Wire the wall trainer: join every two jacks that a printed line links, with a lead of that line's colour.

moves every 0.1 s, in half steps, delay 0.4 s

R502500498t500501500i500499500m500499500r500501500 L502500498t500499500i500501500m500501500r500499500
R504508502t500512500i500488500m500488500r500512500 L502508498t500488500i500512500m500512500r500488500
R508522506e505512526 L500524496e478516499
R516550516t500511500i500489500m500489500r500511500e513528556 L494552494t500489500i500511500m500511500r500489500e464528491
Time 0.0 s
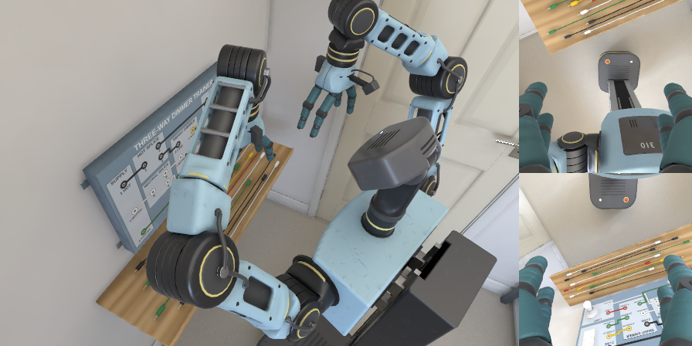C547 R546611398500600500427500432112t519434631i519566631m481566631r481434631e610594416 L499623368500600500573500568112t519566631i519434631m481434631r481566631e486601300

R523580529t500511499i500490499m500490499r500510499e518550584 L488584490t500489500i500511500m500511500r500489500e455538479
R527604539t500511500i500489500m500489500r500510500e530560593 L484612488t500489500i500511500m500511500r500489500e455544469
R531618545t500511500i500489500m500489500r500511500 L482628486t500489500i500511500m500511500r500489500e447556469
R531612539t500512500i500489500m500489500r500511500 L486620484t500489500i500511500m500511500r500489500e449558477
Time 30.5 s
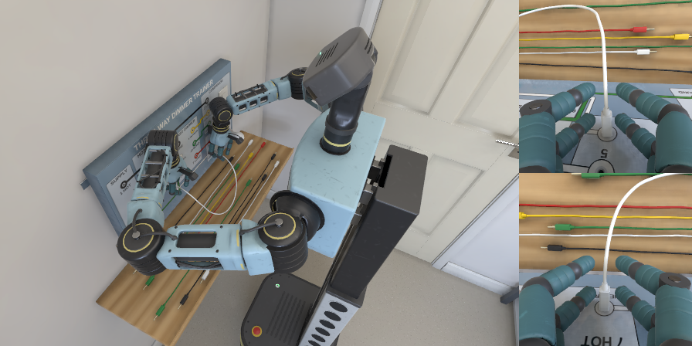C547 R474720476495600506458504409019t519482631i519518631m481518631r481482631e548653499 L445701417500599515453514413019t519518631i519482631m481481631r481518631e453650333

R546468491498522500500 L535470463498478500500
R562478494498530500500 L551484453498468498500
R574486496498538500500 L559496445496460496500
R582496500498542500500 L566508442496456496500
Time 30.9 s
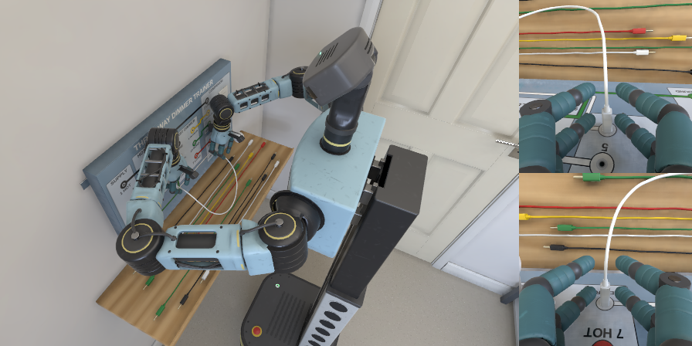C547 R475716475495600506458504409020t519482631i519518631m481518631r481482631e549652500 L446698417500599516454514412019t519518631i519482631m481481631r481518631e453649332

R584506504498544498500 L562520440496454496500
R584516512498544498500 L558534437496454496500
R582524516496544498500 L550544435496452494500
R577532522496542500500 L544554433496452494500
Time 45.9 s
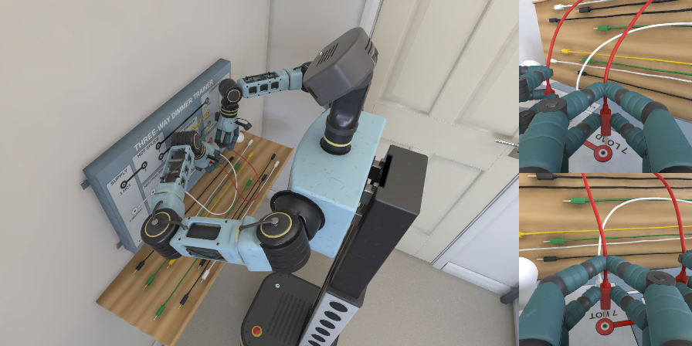C547 R481706473493599487456485411000t519495630i519506631m481511631r481489631e558648503 L469707450523585547463553424000t519504632i519494632m481489631r481512631e458661347

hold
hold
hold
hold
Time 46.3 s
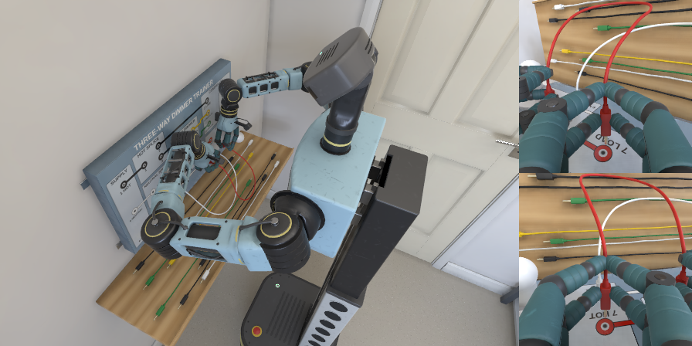C547 R481706473493599487456485411000t519495630i519506631m481511631r481489631e558648503 L469707450523585547463553424000t519504632i519494632m481489631r481512631e458661347

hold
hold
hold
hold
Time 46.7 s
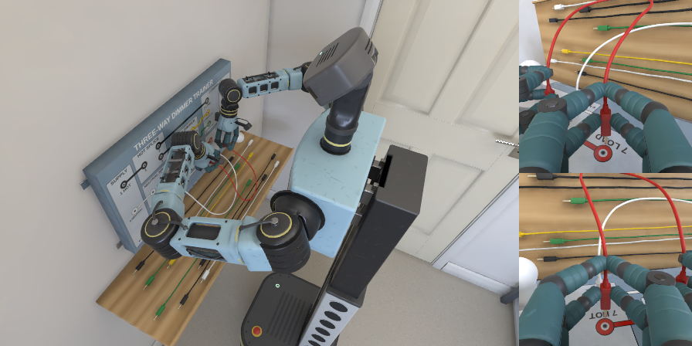C547 R481706473493599487456485411000t519495630i519506631m481511631r481489631e558648503 L469707450523585547463553424000t519504632i519494632m481489631r481512631e458661347

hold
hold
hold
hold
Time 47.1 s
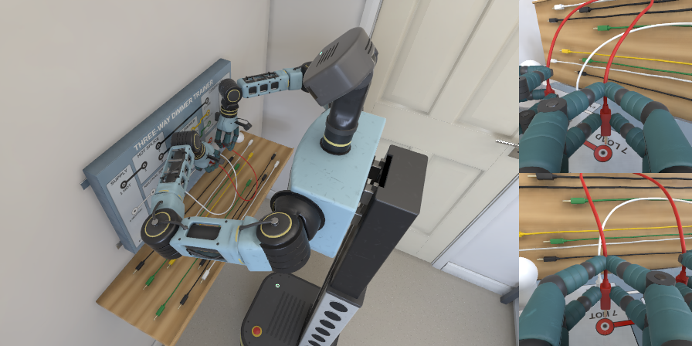C547 R481706473493599487456485411000t519495630i519506631m481511631r481489631e558648503 L469707450523585547463553424000t519504632i519494632m481489631r481512631e458661347

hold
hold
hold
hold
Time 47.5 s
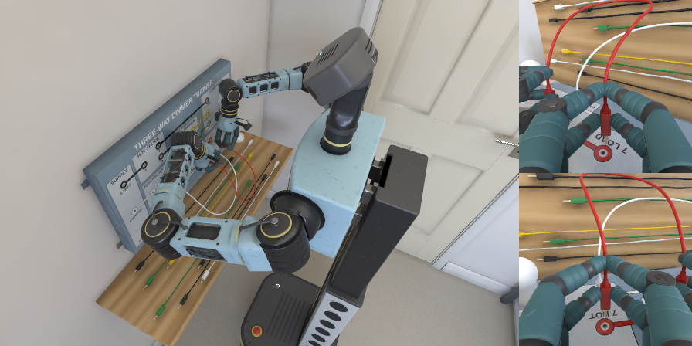C547 R481706473493599487456485411000t519495630i519506631m481511631r481489631e558648503 L469707450523585547463553424000t519504632i519494632m481489631r481512631e458661347

R494492502500496496500 L494494500500502500500
R488488508498494494500 L488488504500506500500
R486490510 L484490506
R486496508 L486494506
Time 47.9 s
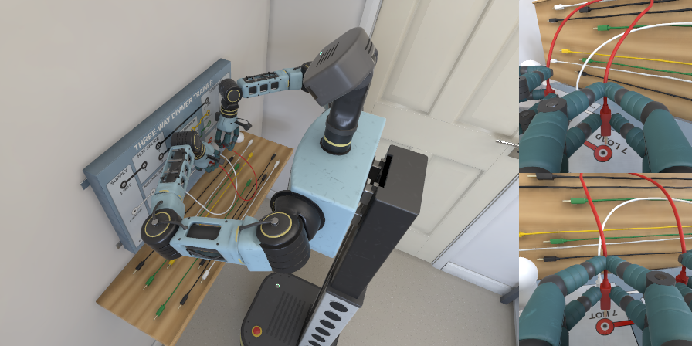C547 R481706473493599487456485411000t519495630i519506631m481511631r481489631e558648503 L469707450523585547463553424000t519504632i519494632m481489631r481512631e458661347

R490500504 L490500506
R492502502 L494500504
R494502500504500504500 L496500502502498504500
R494500500504502508500 L496498500504494506500
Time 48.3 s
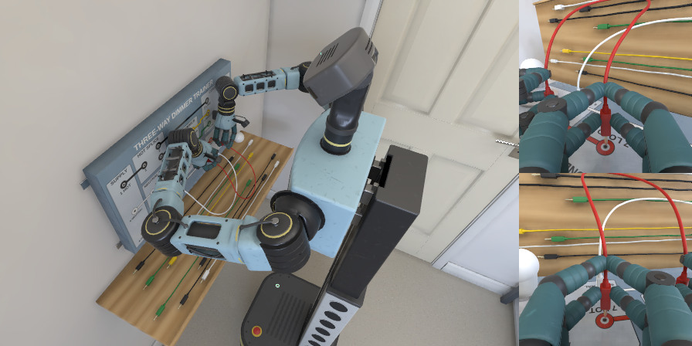C547 R478705474496599486458486410000t519495630i519506631m481511631r481489631e555648503 L466706451525585547461553425000t519504632i519494632m481489631r481512631e459660349

R496500498506502512500 L494498500506492510500
R496498498506502514500 L496498498506492510500
R498498498 L496498498504494508500
L498498498
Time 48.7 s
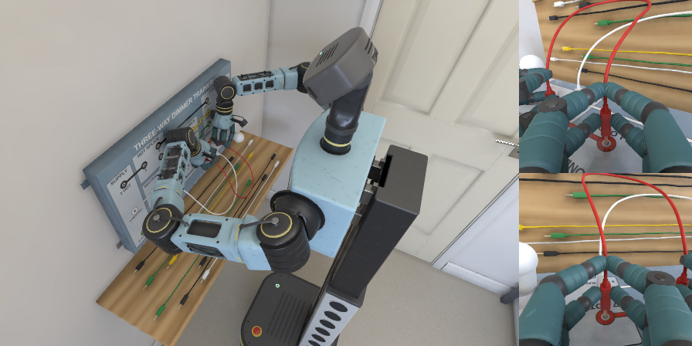C547 R477705475495599487458486410000t519495630i519506631m481511631r481489631e554648502 L465706452524585547461553425000t519504632i519494632m481489631r481512631e459660350

R498498498502500502500
hold
hold
hold
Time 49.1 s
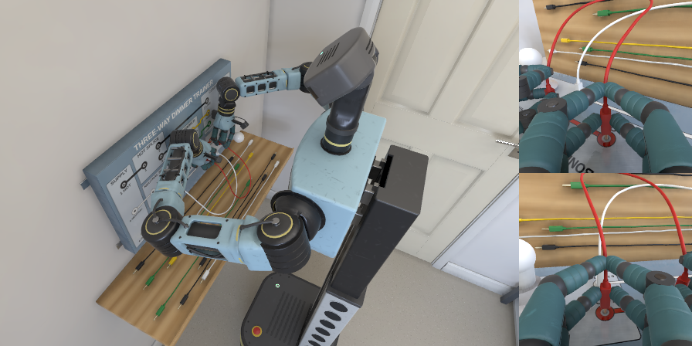C547 R476705475488599489458485410000t519495630i519506631m481511631r481489631e556649503 L464706453517585550461553424000t519504632i519494632m481489631r481512631e458660348

hold
hold
hold
hold
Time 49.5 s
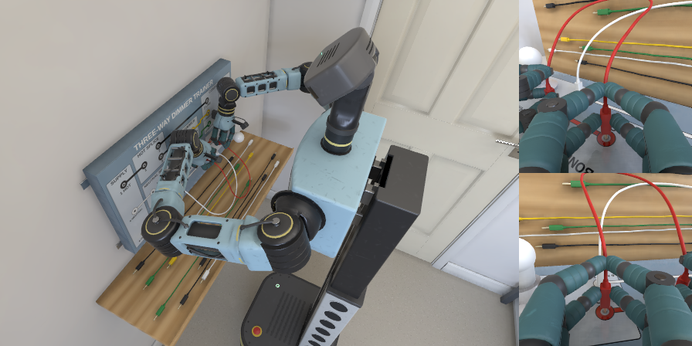C547 R476705475488599490458486410000t519495630i519506631m481511631r481489631e556649503 L464706453517585550461553424000t519504632i519494632m481489631r481512631e458660348

hold
hold
hold
hold
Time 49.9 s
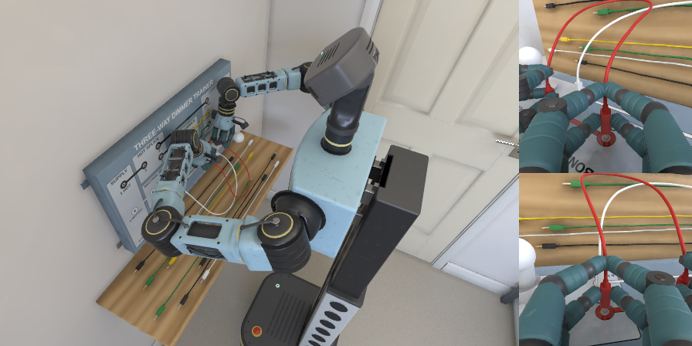C547 R476705475488599490458486410000t519495630i519506631m481511631r481489631e556649503 L464706453517585550461553424000t519504632i519494632m481489631r481512631e458660348

hold
R494500502t500514492i500477486m500475487r500524487 L494498500t500482490i500527484m500524488r500476488
R488500504t500522486i500466475m500464476r500535477 L488500504t500474483i500537472m500535477r500465477
R484500506t500525483i500463470m500460471r500539472 L484500506t500471479i500541466m500539471r500461471
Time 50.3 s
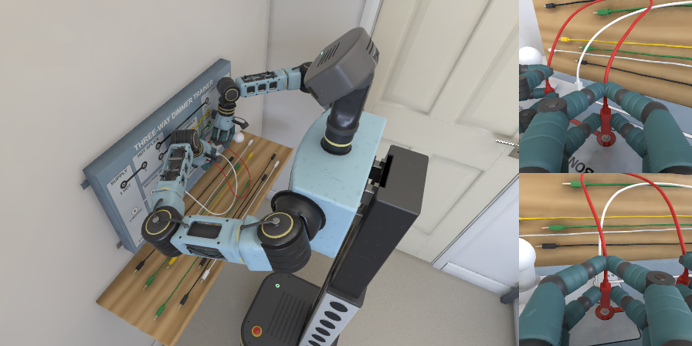C547 R476705475488599490458486410000t519495630i519506631m481511631r481489631e556649503 L464706453517585550461553424000t519504632i519494632m481489631r481512631e458660348

R482500506i500462469m500461470r500539471 L482500506
R484498506 L484498506e500490510
R486498506 L480498505
R484498506 L476498507
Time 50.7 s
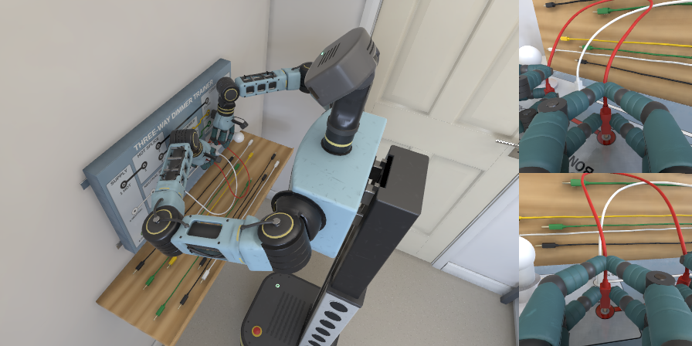C547 R476705476488599490458486410000t519496630i519506631m481510631r481489631e556649503 L464706453517585550461553424000t519504631i519494632m481490631r481511631e458660349

R482500508 L472500509
R482500508 L476500509
R482500508
R476500509 L482500506
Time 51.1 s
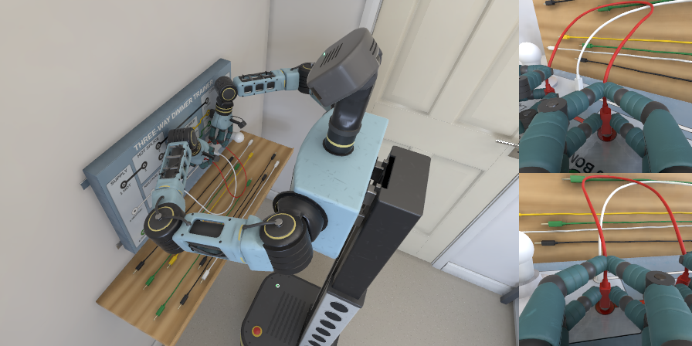C547 R474705476488599490458486410000t519496629i519506631m481510631r481489631e554649502 L462706454517585550461553424000t519503631i519494632m481490631r481511631e459659350

R472500511 L486500504
R472500513
R474500511
R488500504 L492500502
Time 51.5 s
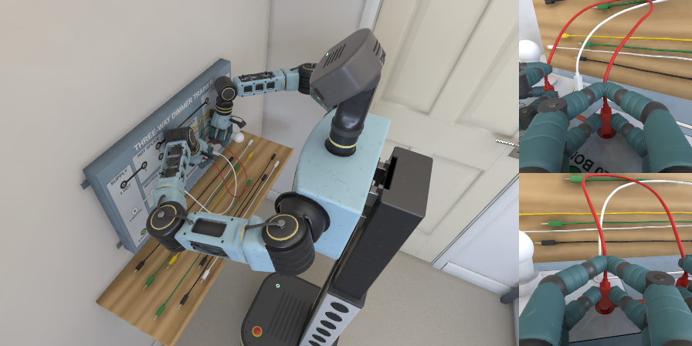C547 R474705476489599490458486410000t519496629i519506631m481510631r481489631e553649502 L461706454518585550461552424000t519503631i519494632m481490631r481512631e459659351

R498500498 L496500498
R504500496 L502500496
R508498494 L506500494
R508498494 L508500492
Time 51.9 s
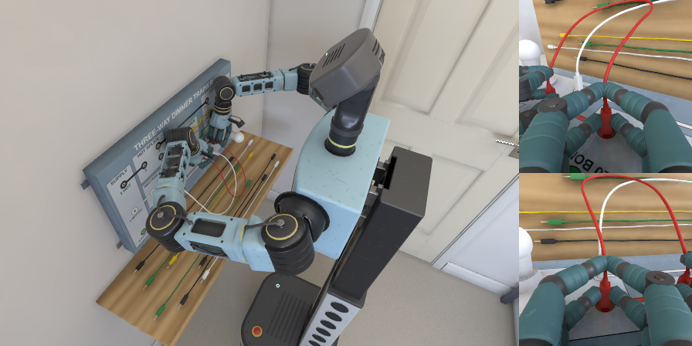C547 R473705477489599490458486410000t519496629i519505631m481510631r481489631e552649501 L462705454517585550461552424000t519503631i519494632m481490631r481512631e459659351

hold
hold
hold
L504496494
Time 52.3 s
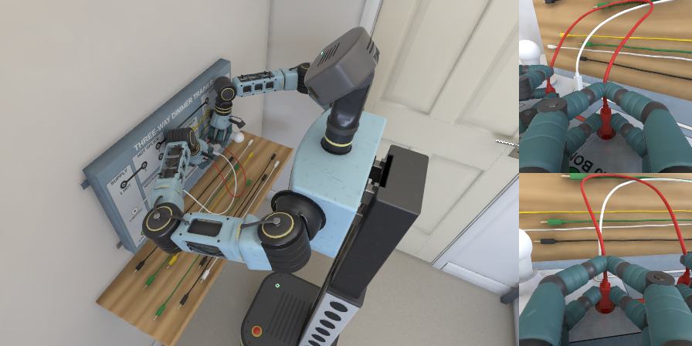C547 R473705477488599490458486410000t519496629i519505631m481510631r481489631e553649502 L462706454517585550461553424000t519503631i519494632m481490631r481511631e458659350

hold
hold
hold
Rt499524484 Lt499472480
Rt499518488i500469477m500467478r500533478 Lt500479485i500534474m500532478r500467478
